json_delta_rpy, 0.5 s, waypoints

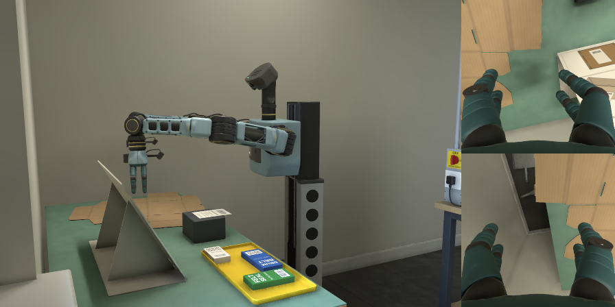R 616 -262 146, 0 -9 -100, 0 100 -9, 112, tips 19 -66 131, 19 66 131, -19 66 131, -19 -66 131. L 611 262 146, 0 9 -100, 0 100 9, 87, tips 19 37 131, 19 -66 131, -19 -66 131, -19 37 131. Base. Camera 590 1737 456, -20 -97 -13, -98 21 -1

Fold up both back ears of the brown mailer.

{"right": {"position": {"x": 0.1, "y": 0.1, "z": -59.3}, "thumb": {"thumb_x": 0.0, "thumb_y": 0.1, "thumb_z": 0.0}, "index": {"index_x": 0.0, "index_y": -0.1, "index_z": 0.0}, "middle": {"middle_x": 0.0, "middle_y": -0.1, "middle_z": 0.0}, "ring": {"ring_x": 0.0, "ring_y": 0.1, "ring_z": 0.0}}, "left": {"position": {"x": -0.4, "y": 0.2, "z": -60.2}, "ring": {"ring_x": 0.0, "ring_y": -0.3, "ring_z": -0.3}}, "base": {"forward": -0.2, "left": 0.0, "turn_left": 0.0}}
